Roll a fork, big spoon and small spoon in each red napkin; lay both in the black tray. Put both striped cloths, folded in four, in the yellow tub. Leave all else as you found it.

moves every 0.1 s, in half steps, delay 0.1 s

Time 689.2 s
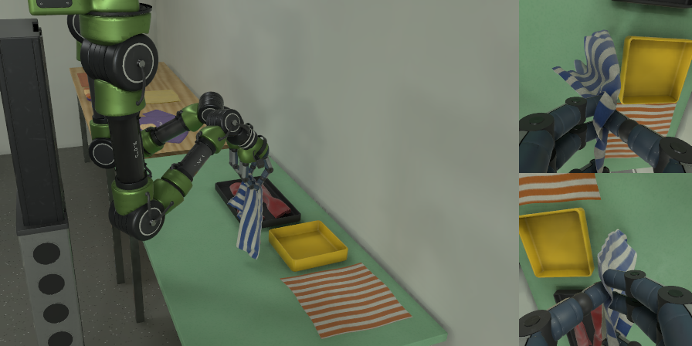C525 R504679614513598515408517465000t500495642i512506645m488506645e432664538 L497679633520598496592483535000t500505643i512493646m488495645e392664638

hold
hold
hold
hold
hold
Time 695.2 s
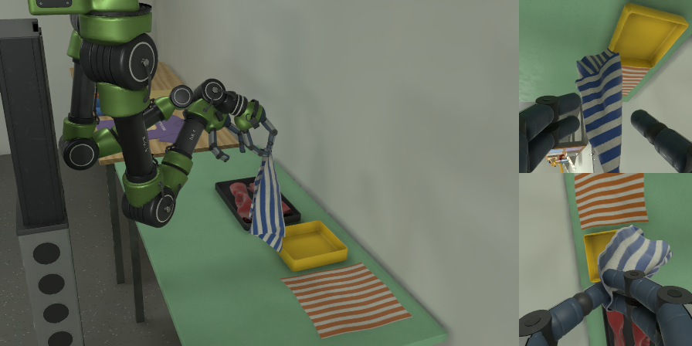C525 R510654618546589502416544469000t500495643i512506645m488506645e437663550 L483673652550574455579481558045t500532645i512470647m488469647e371662628

L475604488464472497500
L487596481468472496500
L492590478470472496500
L496582474474472496500
L500576472476474496500
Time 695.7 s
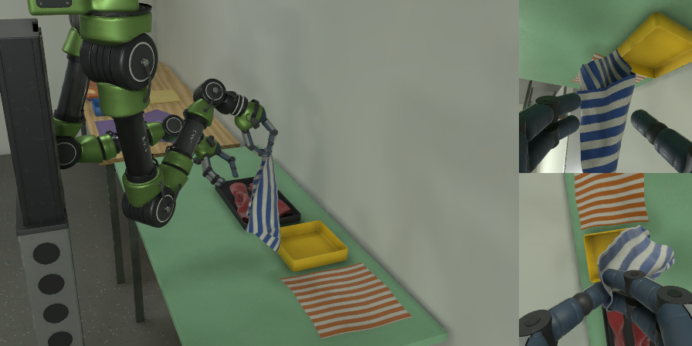C525 R510654618546589502416544469000t500495643i512506645m488506645e437663550 L480693649560561449567496574045t500532645i512470647m488469647e361658621

L504568470480476495500
L506560471482478495500
L504542478488484497500
hold
hold
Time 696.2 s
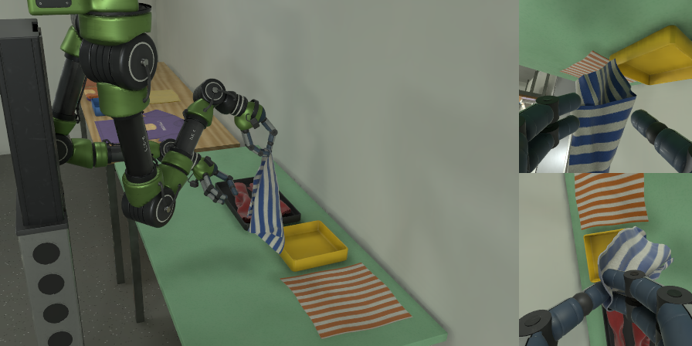C525 R510654618546589502416544469000t500495643i512506645m488506645e437663550 L481705644569553451555505583045t500532645i512470647m488469647e355657623

hold
hold
hold
hold
hold
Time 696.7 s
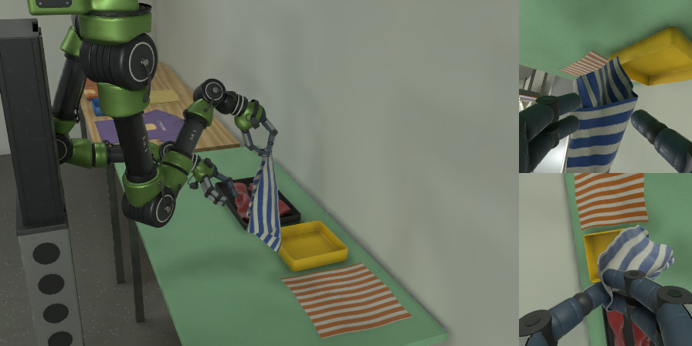C525 R510654618546589502416544469000t500495643i512506645m488506645e437663550 L481706644570553452554505584045t500532645i512470647m488469647e355657624

hold
hold
hold
hold
hold
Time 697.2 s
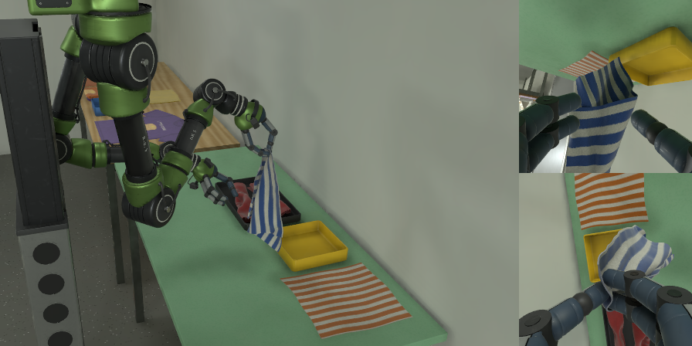C525 R510654618546589502416544469000t500495643i512506645m488506645e437663550 L481706644570553452554505584045t500532645i512470647m488469647e355657624

hold
hold
hold
hold
hold
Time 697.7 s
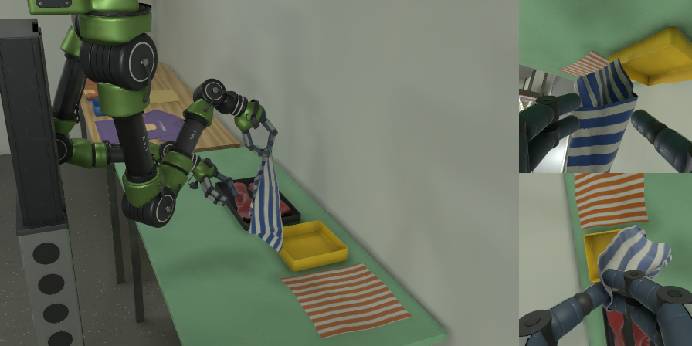C525 R510654618546589502416544469000t500495643i512506645m488506645e437663550 L481706644570553452554505584045t500532645i512470647m488469647e355657624

hold
hold
hold
hold
hold
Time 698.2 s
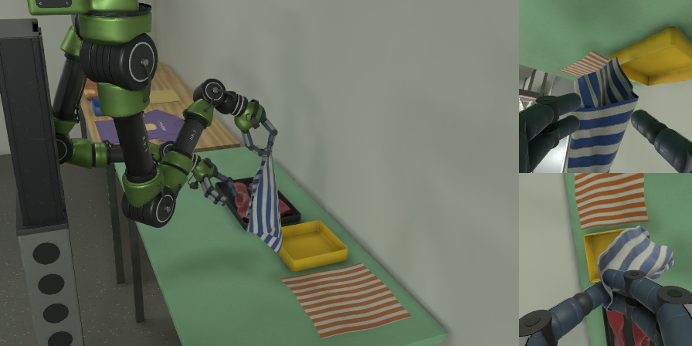C525 R510654618546589502416544469000t500495643i512506645m488506645e437663550 L481706644570553452554505584045t500532645i512470647m488469647e355657624

hold
hold
hold
hold
hold
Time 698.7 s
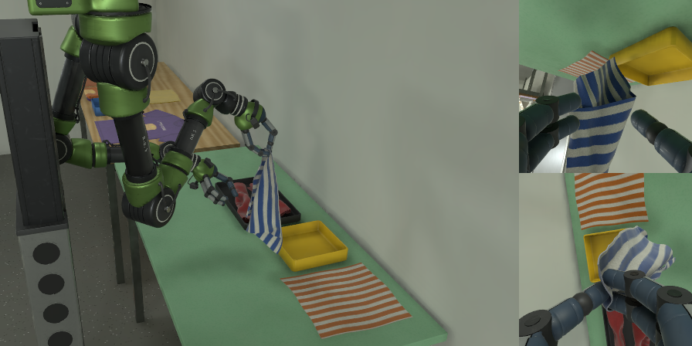C525 R510654618546589502416544469000t500495643i512506645m488506645e437663550 L481706644570553452554505584045t500532645i512470647m488469647e355657624

hold
hold
hold
hold
hold
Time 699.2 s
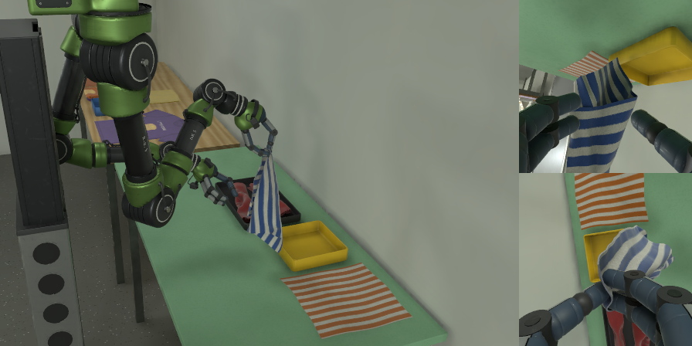C525 R510654618546589502416544469000t500495643i512506645m488506645e437663550 L481706644570553452554505584045t500532645i512470647m488469647e355657624

hold
hold
hold
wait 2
R500498500504504504500 L496500494500492500500
R502498502506508506500 L495498488500486498500i500501500m500501500
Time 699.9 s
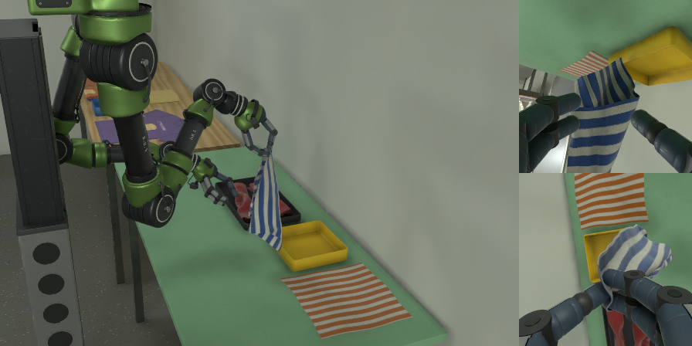C525 R510654618546589502416544469000t500495643i512506645m488506645e437663550 L481706644570553452554505584045t500532645i512470647m488469647e355657624

R502498502511512507500 L493496480500480496500t500499500
R502500502511514509500 L492494478500478496500
R502500502513516509500 L492494477498478496500t500498500i500502500m500502500
R504500502513516509500 L494492476498478494500t500495499i500504499m500505499
R504498502515518509500 L496492476500476494500t500499500i500501500m500502500
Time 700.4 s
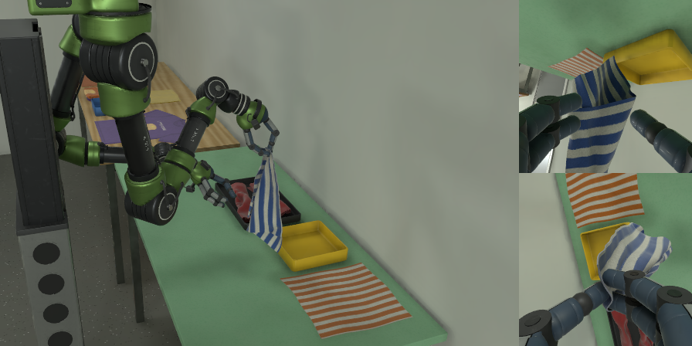C525 R511654619541591504412541478000t500495643i512506645m488506645e439662552 L480706641575552460544505590043t500531645i512471647m488470647e349655629

R506498504517520509500 L500492474500470494500
R506498504521524511500 L504490474501464492500t500500501i500500501
R506498506525526510500 L508490471501458490500t500498500i500502500m500502500
R506498506527530510500 L510488469503454488500t500499500i500501500m500501500
R506498506529530508500 L513490465503454490500t500498499i500502499m500502499
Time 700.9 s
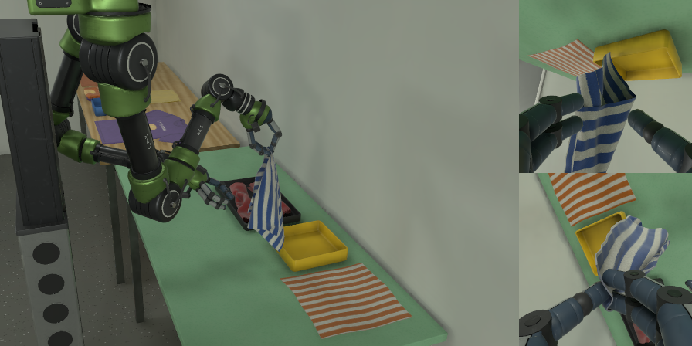C525 R512654620536593510407537496000t500495643i512506645m488506645e441662554 L480705637583550476525505597039t500529645i512472647m488473647e347654644

R506500506529532508500 L513490463503454490500t500499500i500501500m500501500
R506500504529530506500 L515494463504458494500t500498500i500502500m500502500
R506500504526528504500t500510495 L513496465504460494500t500500501i500501500m500500501
R504498504524526502500 L514498469504464496500t500498500i500502500m500502500
R502498502522524502500 L512498471504466498500t500499500i500501500m500501500
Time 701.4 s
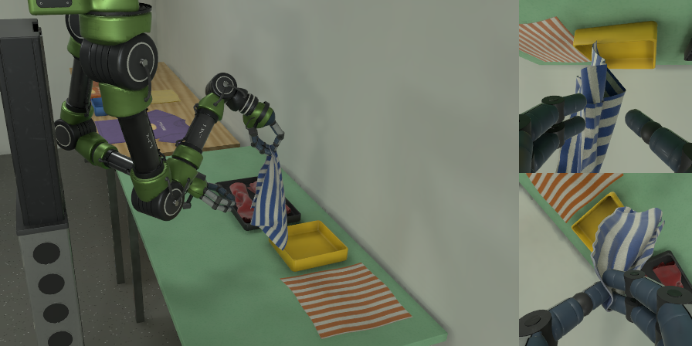C525 R514654622535591521407531522000t500495643i512506645m488506645e442661556 L484703631590544503496502600035t500527645i512475647m488475647e362659655

R502498502520522501500 L514498475504470498500
R502498502518518499500 L514498477504474500500
R502500502514514499500 L511500483502480500500
hold
L502500494
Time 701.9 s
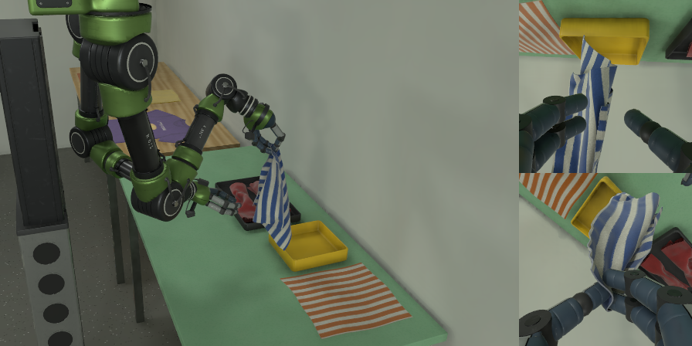C525 R515654623538588528412527539000t500495642i512506645m488506645e442662555 L486703626588542522476500597033t500526645i512476646m488475647e375663650

hold
L498498498
hold
hold
R498498498
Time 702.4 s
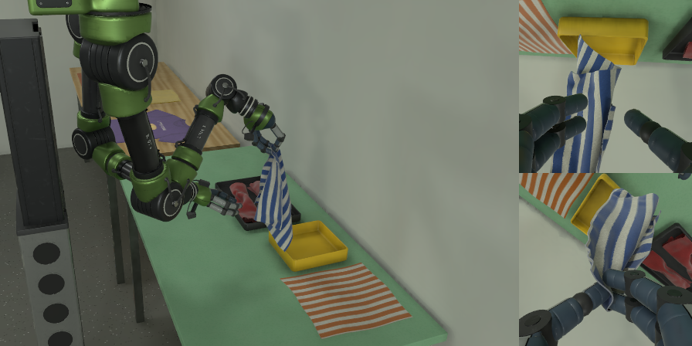C525 R515654623539588528412526540000t500495642i512506645m488506645e442662555 L487703626587543524474500596033t500526645i512476646m488475647e377663649

hold
hold
hold
hold
hold
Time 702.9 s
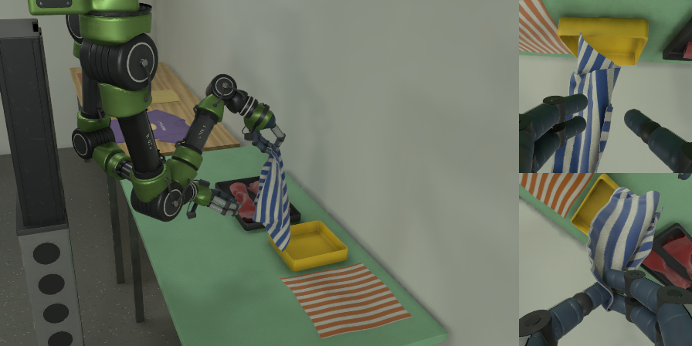C525 R515654623539588528412526540000t500495642i512506645m488506645e442662555 L487703626587543524474500596033t500526645i512476646m488475647e377663649

hold
hold
hold
hold
hold
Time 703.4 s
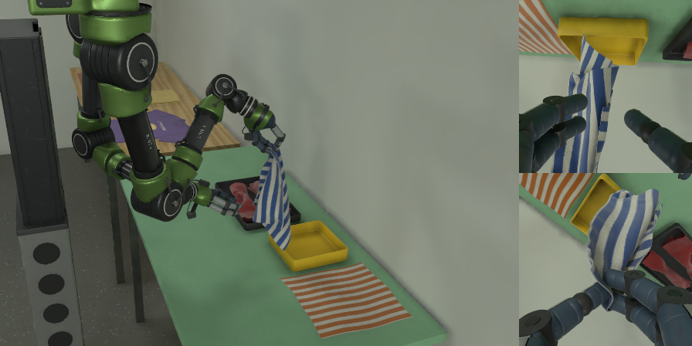C525 R515654623539588528412526540000t500495642i512506645m488506645e442662555 L487703626587543524474500596033t500526645i512476646m488475647e377663649

hold
hold
hold
hold
hold
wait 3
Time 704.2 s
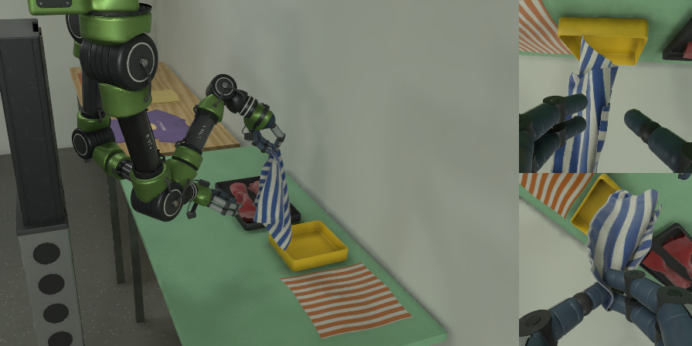C525 R515654623539588528412526540000t500495642i512506645m488506645e442662555 L487703626587543524474500596033t500526645i512476646m488475647e377663649

hold
hold
hold
hold
hold
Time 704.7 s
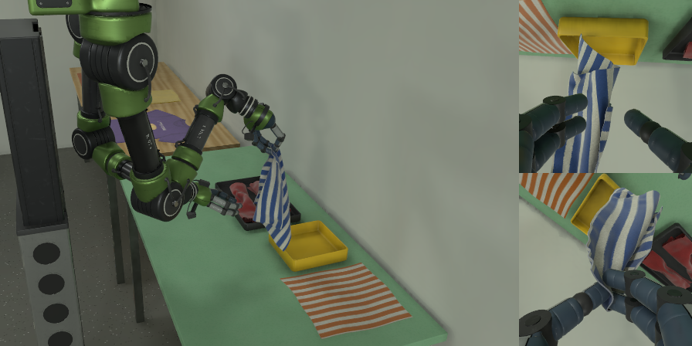C525 R515654623539588528412526540000t500495642i512506645m488506645e442662555 L487703626587543524474500596033t500526645i512476646m488475647e377663649

hold
L508496501500502498500t500499500
L518492505m500501500
L533488508502502496500t500496499i500503499m500503499
L541484511502502496500t500498500i500502500m500502500
L549482510502502496500t500496499i500503499m500503499
L551480512502504494500t500500501i500501501m500501501
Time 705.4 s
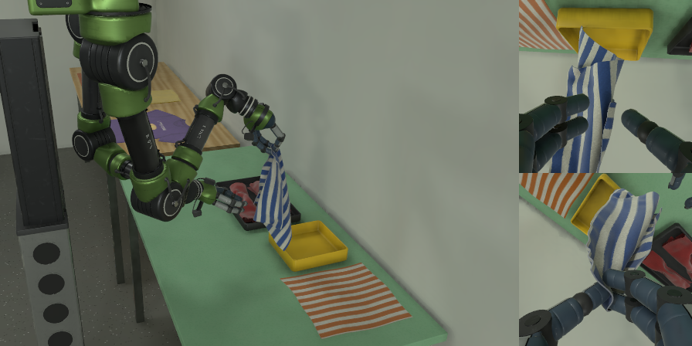C525 R515654623539588528412526540000t500495642i512506645m488506645e442662555 L492702627588541523475500597029t500523645i512477646m488477646e378663647

L551480512t500497500i500502500m500502500
L549482512502504494500t500500501i500501501m500501501
L543482511
L535486509502502496500t500501500
L523490506
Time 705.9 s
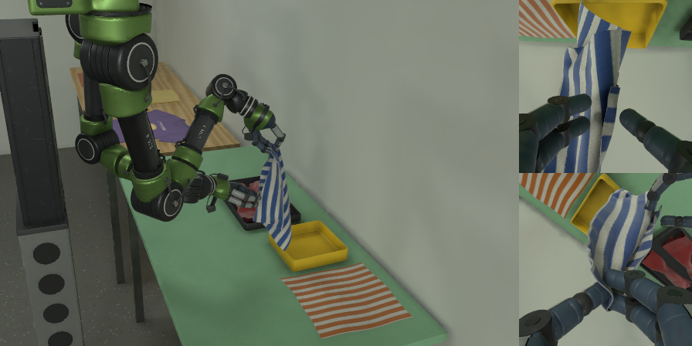C525 R515654623539588528412526540000t500495642i512506645m488506645e442662555 L502698630590538521477500597026t500522646i512479647m488479647e381664643

hold
Lm500500499
hold
hold
hold
hold
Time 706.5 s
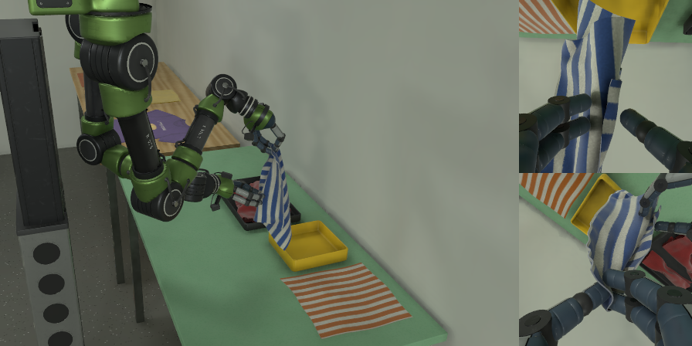C525 R515654623539588528412526540000t500495642i512506645m488506645e442662555 L504697631590537521477500597026t500522645i512479647m488479646e383664642

hold
hold
hold
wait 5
L496504498
L492510499
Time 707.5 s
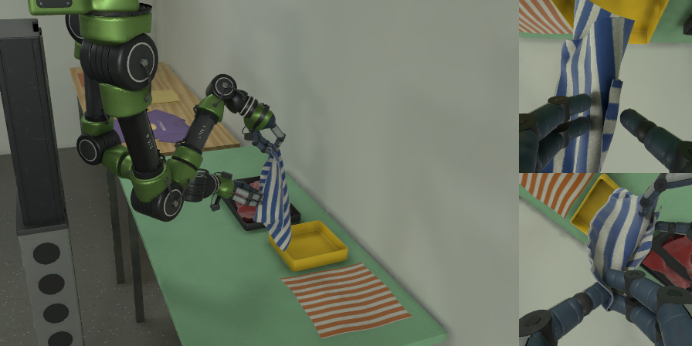C525 R515654623539588528412526540000t500495642i512506645m488506645e442662555 L504697631590537521477500597026t500522645i512479647m488479646e383664642

L488516501
L488520501i500501499
L490522503t500496499i500504499m500502500
L496522504t500497500i500503500
L502520506t500498500i500502500
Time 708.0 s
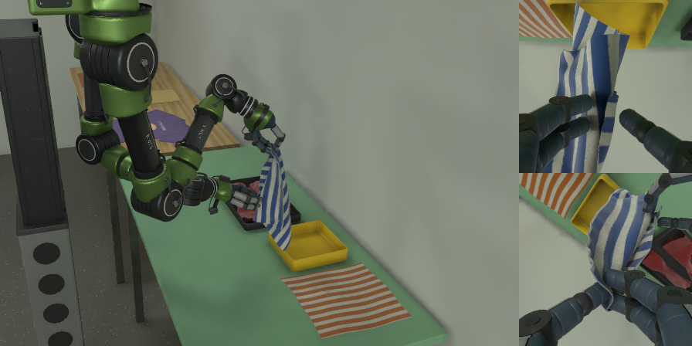C525 R515654623539588528412526540000t500495642i512506645m488506645e442662555 L503701631590537521477500597023t500520645i512481646m488480646e382664643

L508516505t500494498i500505499m500505499
L510508503t500496500i500503500m500504500
L508506503t500500501i500500501m500501500
L504502502t500497499i500503499m500503499
Lt500489496i500509497m500508498
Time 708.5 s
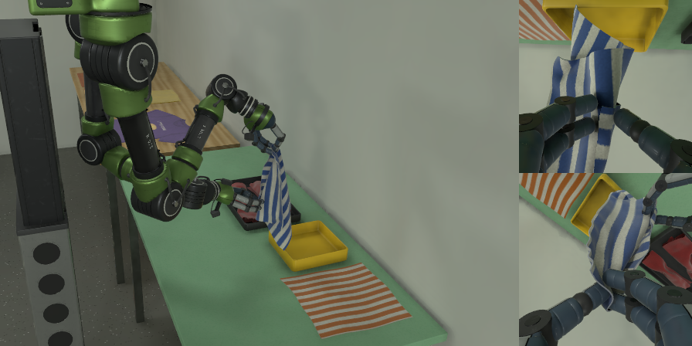C525 R515654623539588528412526540000t500495642i512506645m488506645e442662555 L504704632590537521477500597015t500517645i512484647m488484646e383664642

Lt500486494i500512495m500511496
Lt500490496i500509497
Lt500496499i500505499m500504499
Lt500501501i500502500m500500501
Lt500502502i500500501m500499502
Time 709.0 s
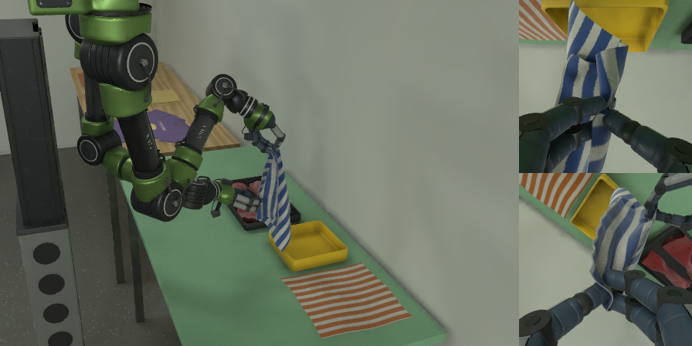C525 R515654623539588528412526540000t500495642i512506645m488506645e442662555 L505704632590537521477500597000t500507641i512491644m488492644e383664642

Lt500503502m500498501
Lt500503502i500500501m500498501
hold
Lt500502501i500499501
Lm500499501
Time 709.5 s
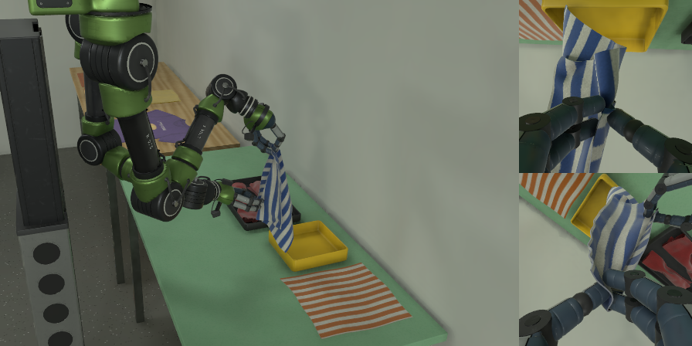C525 R515654623539588528412526540000t500495642i512506645m488506645e442662555 L505704632590537521477500597003t500510644i512491646m488490645e383664642

hold
hold
hold
hold
Lt500501501
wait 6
L500494500
L502492502t500496500i500504500m500504500
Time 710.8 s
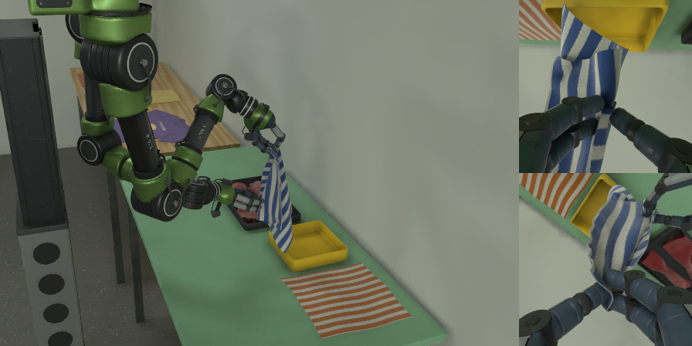C525 R515654623539588528412526540000t500495642i512506645m488506645e442662555 L505704632590537521477500597006t500512645i512490646m488488646e383664642

L502492502t500495500
L502494500t500495500i500505500m500504500
Lt500495500i500505500m500505500
Lt500495500i500505500
Lt500494500i500506500m500505500
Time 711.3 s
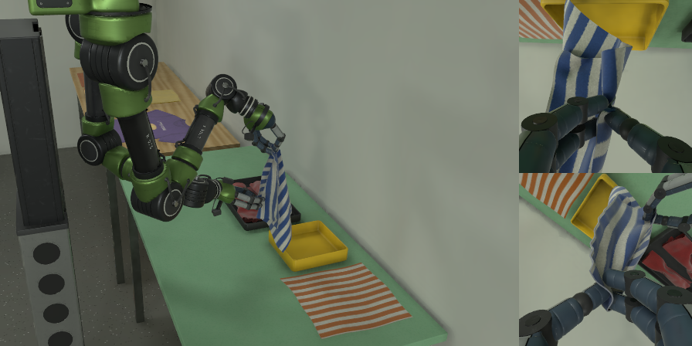C525 R515654623539588528412526540000t500495642i512506645m488506645e442662555 L505703632590537521477500597000t500508646i512494647m488493647e383664642

Lt500498499i500506499m500506500
Lt500495498i500505498m500503499
Lt500488495i500510495m500508496
Lt500482492i500514493m500512494
Lt500479489i500517491m500515492
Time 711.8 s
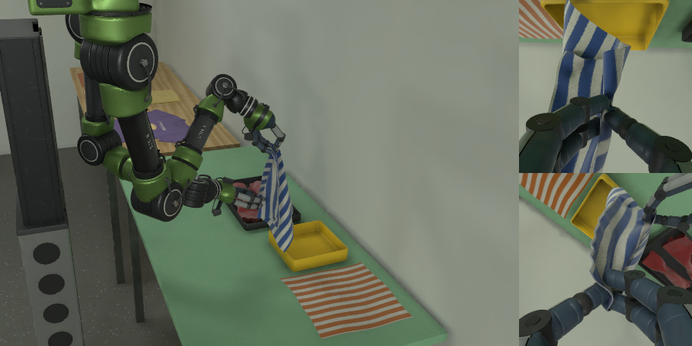C525 R515654623539588528412526540000t500495642i512506645m488506645e442662555 L505703632590537521477500597000t500507647i512495648m488494648e383664641

Li500517492
Lt500481490
Lm500515493
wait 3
R498500496500496498500 L488496505500508502500
R498500494500492498500 L481492511500516506500
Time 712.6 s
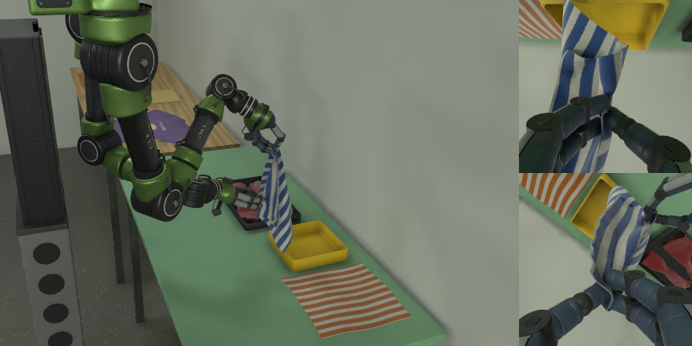C525 R515654623539588528412526540000t500495642i512506645m488506645e442662555 L505703632590537521477500597000t500505646i512495648m488494647e383664641

R497502492498488498500 L471490516501522510500
R497502492498486498500 L469486520501526510500
R497504490496486496500 L466484523501530512500
R499506488496484496500 L466482525503534514500
R501508484496482496500 L466478527505538518500
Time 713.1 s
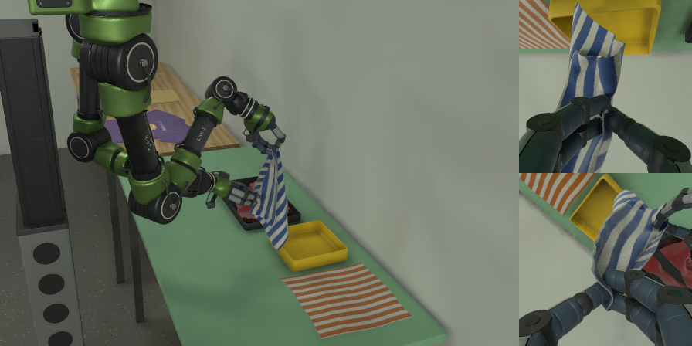C525 R515655622538588530410527534000t500495642i512506645m488506645e440662552 L501701635590543509491499600000t500505646i512495648m488494647e373663645

R501508482496480494500 L468474530507540518500
R501510480496478494500 L472470532509542519500
R501510480496478494500 L476466534511544519500
R500512478496478494500 L480464534515542519500
R500514478496480494500 L485462535519542519500
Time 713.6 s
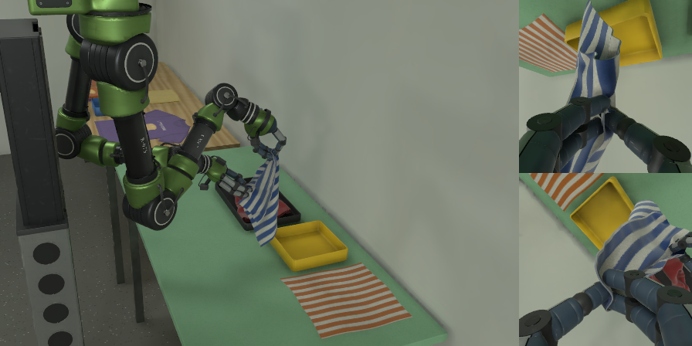C525 R515657619536587532407532519000t500495642i512506645m488506645e437664546 L495696641582556485522495597000t500505646i512495648m488494647e359659640

R500514478496480494500 L486462533521538516500
R498514478496482494500 L490462531523534516500
R499512480498484494500 L492462525523530512500
R499512480498486494500 L494466523521528511500
R499510482498488494500 L495468518521524509500
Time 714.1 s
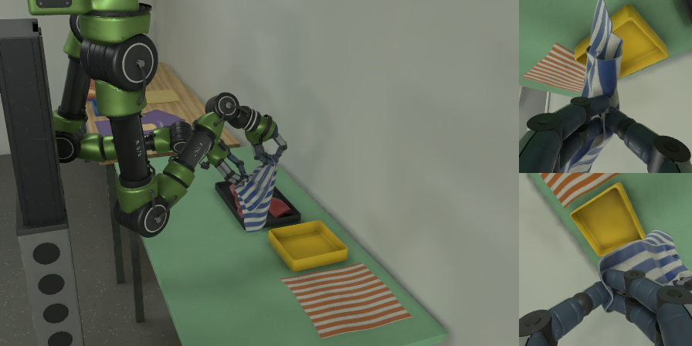C525 R515660615535587534407535507000t500495642i512506645m488506645e434664541 L493690647571566475544486589000t500505646i512496648m488494647e360659635

R499510484498490496500 L497472516519520509500
R499506488498492496500 L497480510515514507500
hold
hold
R498500498500500500500 L498498500
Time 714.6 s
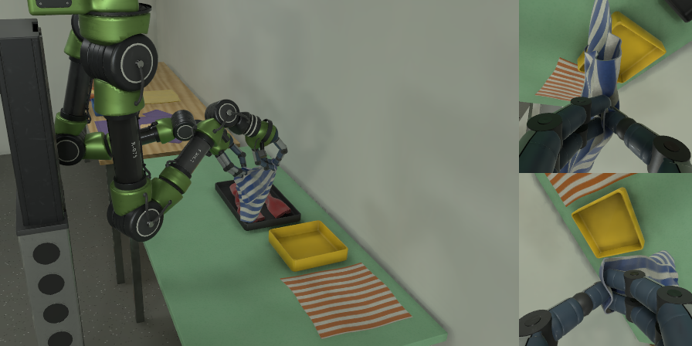C525 R515662612535587535407538500000t500495642i512506645m488506645e431664537 L492686650564573474556479580000t500505646i512496648m488494647e363660633

hold
hold
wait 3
L496500502t500483491i500514493m500514494
L494502504t500486493i500512494m500511495
L492504507t500488495i500510496m500510496
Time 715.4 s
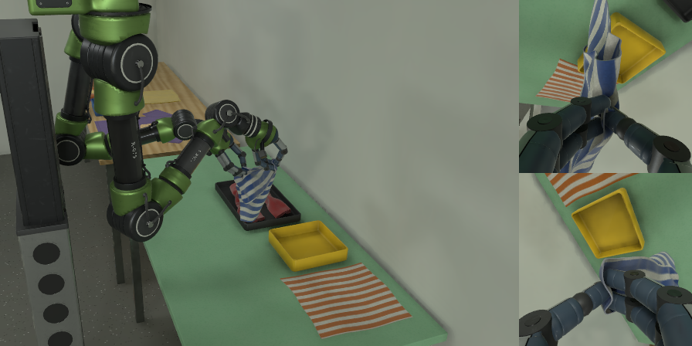C525 R516662612535587535407538500000t500495642i512506645m488506645e431664537 L492686650564573474556479580000t500505646i512496648m488494648e363660633

L492504507t500490495i500509496m500508496
L491504509t500491496i500508496m500508497
L491504509m500507497
L491506509t500492497i500507497
L493506509m500506497
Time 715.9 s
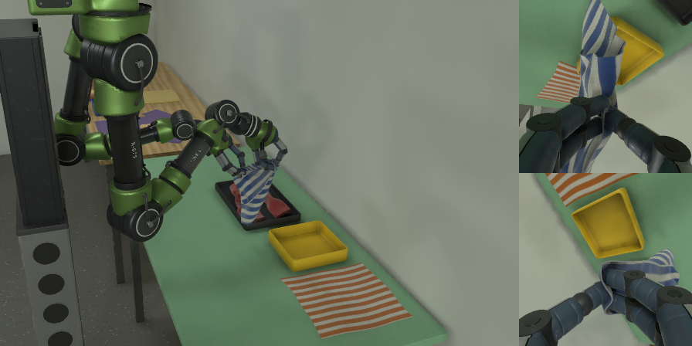C525 R515662612535587535407538500000t500495642i512506645m488506645e431664537 L491687652564573474556479580000t500506646i512495648m488494648e363660631

L493506509t500493497
L493504509i500507497
L491504509
L491504509
L491506509
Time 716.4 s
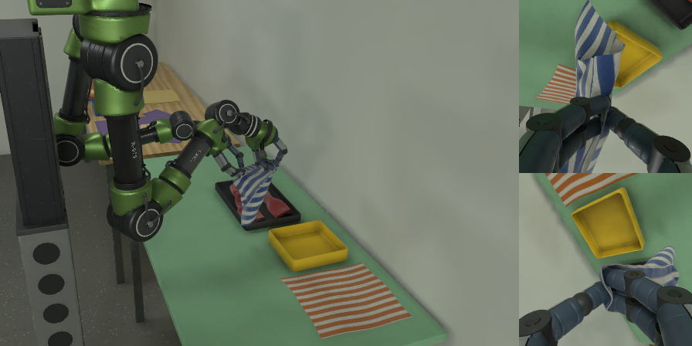C525 R515662612535587535407537500000t500495642i512506645m488506645e431664537 L490688654564573474556479580000t500505646i512495648m488493648e362660630

L493506509
hold
hold
L496502500500500500500
hold
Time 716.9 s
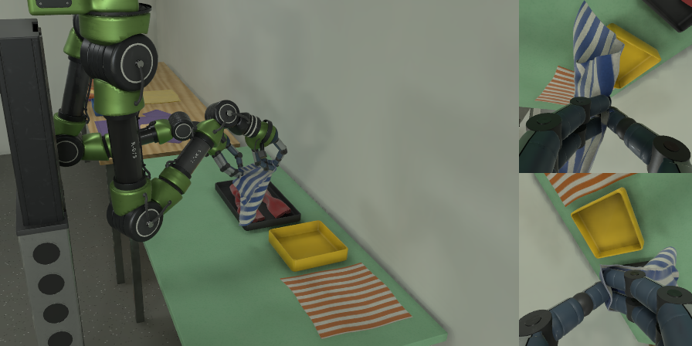C525 R515662613535587535407537500000t500496642i512506645m488507646e431664537 L489689655564573474556479580000t500505646i512495648m488493648e362660629

L496500500
hold
hold
R498492502500504500500 L497506492494494498500t500490495i500509496m500509496
R496486506502510502500 L501514484490488497500t500485492i500513494m500514494
R497482512502514504500 L504522474483482493500t500481490i500516492m500516492
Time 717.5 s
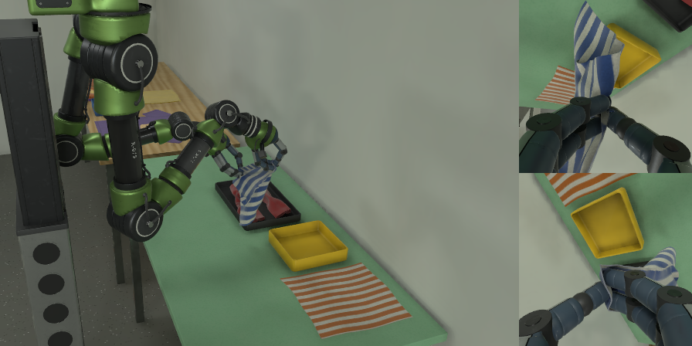C525 R515662613535587535407537500000t500496642i512506645m488507646e431664537 L489689655564572474556480581000t500505646i512495648m488493648e362660629

R495480516504518506500 L508526467481476491500
R497480518504520506500 L509530461477472490500
R495480520504520506500 L511534457477468488500m500516493
R497482520504522506500 L515534455477464484500
R497482520504522506500 L517534453478462480500
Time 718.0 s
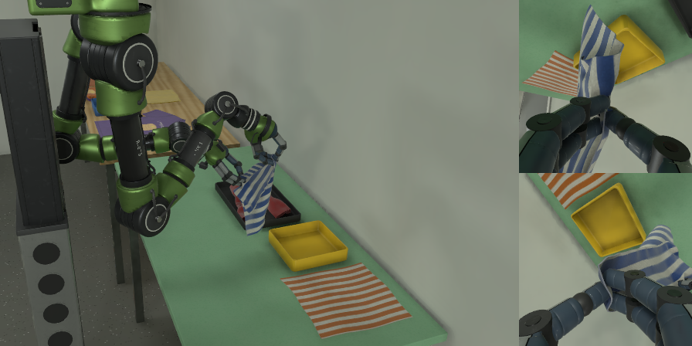C525 R515659616536587533407534511000t500496642i512506645m488507645e435664543 L491694649571566476541488590000t500505646i512495648m488494647e359659633

R497484520504522506500 L519532455480462477500
R497486516504520506500 L519528457484462477500i500516492
R497488514504518506500 L519526460486464479500
R499490510504516504500 L517522465490466479500
R499490510504514504500 L518518471493470480500
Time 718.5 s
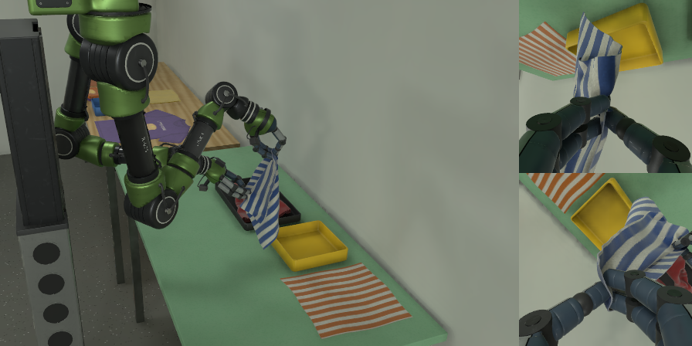C525 R515656620537588530408530525000t500496642i512506645m488507646e439663549 L495700641584553488516497599000t500505646i512495648m488494648e361660643

R498492506504510502500 L514516475495476484500
R498494504 L509510481497484490500
R498496500502504500500
L500502496498496498500
R498496498
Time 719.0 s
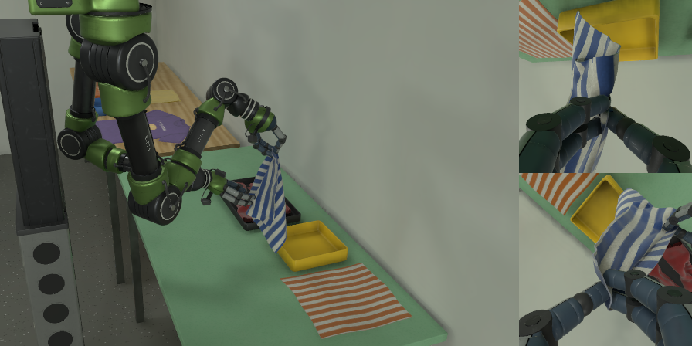C525 R515655622538588529410528532000t500496642i512506645m488507646e440662552 L498703637590544500500499600000t500505646i512495648m488494648e368661646

hold
hold
hold
Lt500483491i500515493m500514493
Lt500491494i500508495m500508495
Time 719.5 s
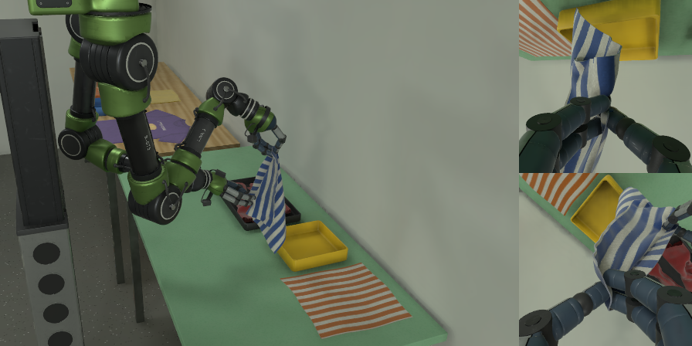C525 R515655622538588529410528533000t500496642i512506645m488507646e440662552 L498703637590544500500500600000t500505646i512495648m488494648e368662646

Lt500504498i500497498m500497498
Lt500510500i500491499m500492500
Lt500511501i500490500m500492500
Li500492500m500493500
L498498498t500503500i500497500m500497500
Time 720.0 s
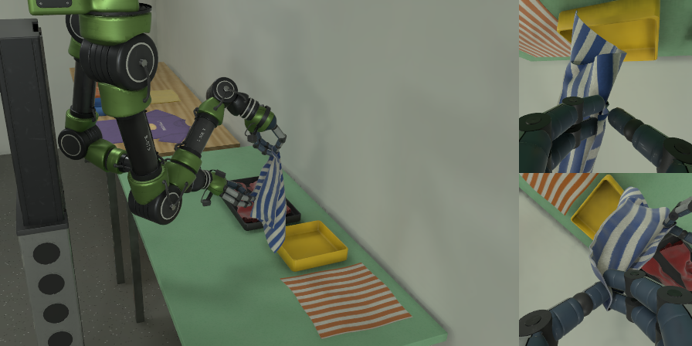C525 R515655622538588529410528533000t500495642i512506645m488506646e441662552 L498703637590544500500500600008t500513646i512489647m488488647e368662646

Lm500499500
hold
hold
hold
hold
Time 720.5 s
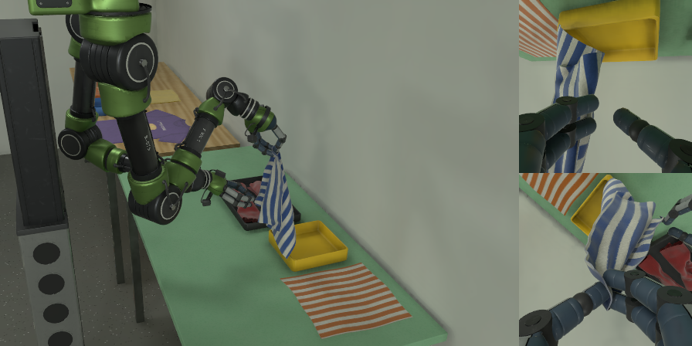C525 R515655622538588529410528533000t500495642i512506645m488506646e441662552 L498703637590544500500500600014t500516646i512485646m488485646e368661646

hold
hold
hold
hold
hold
